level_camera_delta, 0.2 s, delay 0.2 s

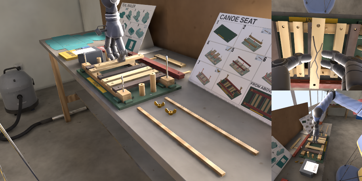R -110 334 1023, 0 100 0, -48 0 88, 26, tips 0 -26 159, 15 22 161, -15 22 161. Base. Camera 1244, -3 43 90, 100 8 0

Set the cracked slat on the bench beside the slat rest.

R543461435500499500485t500509496i500493497m500493497 B500500500
